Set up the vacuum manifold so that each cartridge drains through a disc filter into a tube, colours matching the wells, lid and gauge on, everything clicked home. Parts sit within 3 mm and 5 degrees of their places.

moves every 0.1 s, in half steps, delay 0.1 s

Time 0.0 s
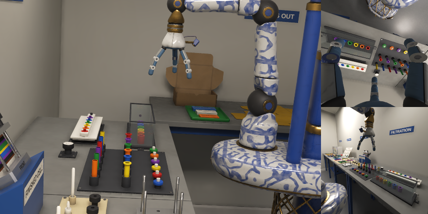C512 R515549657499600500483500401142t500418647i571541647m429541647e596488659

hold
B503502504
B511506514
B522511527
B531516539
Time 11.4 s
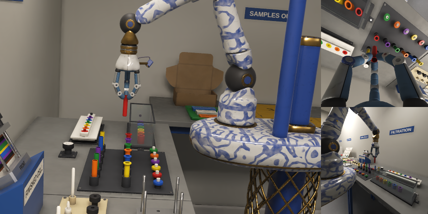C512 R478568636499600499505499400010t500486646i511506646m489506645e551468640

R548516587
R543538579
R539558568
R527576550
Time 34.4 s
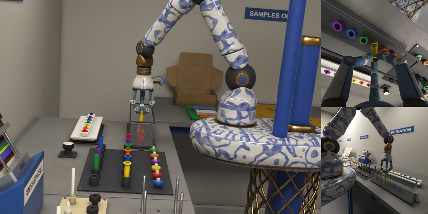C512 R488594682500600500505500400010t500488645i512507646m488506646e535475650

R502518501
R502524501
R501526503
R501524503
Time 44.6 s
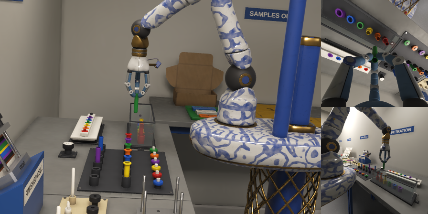C512 R483575677499600500505500400010t500488646i512507646m488506646e544470646

R522550583
R516566565
R509562536
R504548512
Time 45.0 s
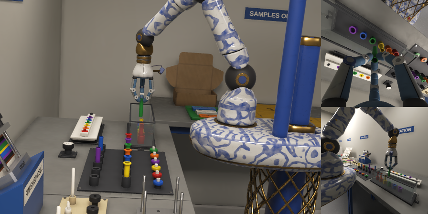C512 R487587693501600500505499400010t500488646i512507646m488506646e535475653

R502528501
R500514500
Ri485490491m516492491
R498502499
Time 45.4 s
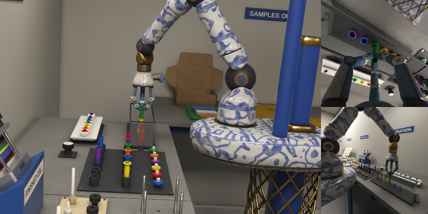C512 R487592694500600500505500400010t500488646i512507646m488506646e533477654

hold
hold
hold
R503504499
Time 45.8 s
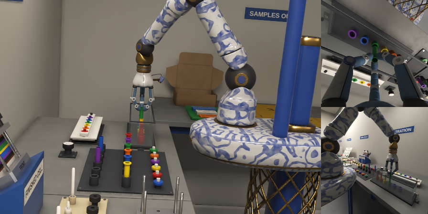C512 R487593694500600500505500400010t500488646i512506646m489507646e533477654

R503508499
R502512501e491506496
R500516500
R501522498
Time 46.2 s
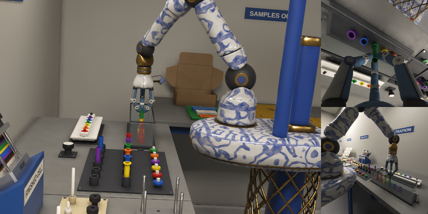C512 R487595694500600500505500400010t500488646i512506646m489507646e531478654

R502528501
R502528501t500513493i484491491m514491492
R501526498
R501516498
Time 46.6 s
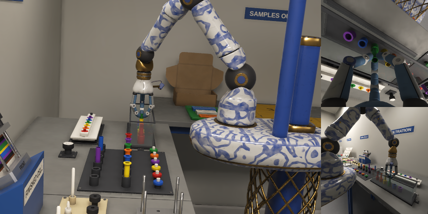C512 R488601694500600500505500400010t500488646i512507646m488507646e528480655

R500508500
R500504500
hold
hold
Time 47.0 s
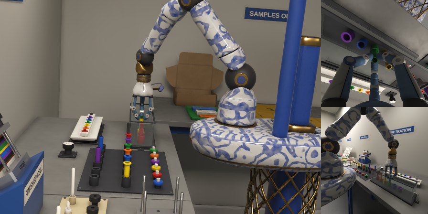C512 R488602694500600500505500400011t500487646i512507647m488507647e527481655

hold
Rt500506497i492495496m508495496
Rt500501500i499500500m501500500
Rt500499500i501500500m499500500
Rt500499500i501501500m499501500
Rt500498499i502501499m498501499
Rt500497499i502501499m498501499
Rt500494500i504502500m496503500
hold
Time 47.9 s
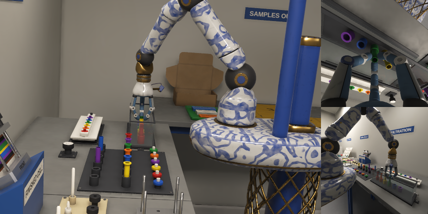C512 R488602694500600500505500400021t500482646i516509646m484509646e527481655

hold
Ri502501500
Rm498501500
hold
Ri503501501m497501501
hold
Ri504502501m496501501
R500496500t500498500i505502501m495501501
R500492500i506503501m494501501
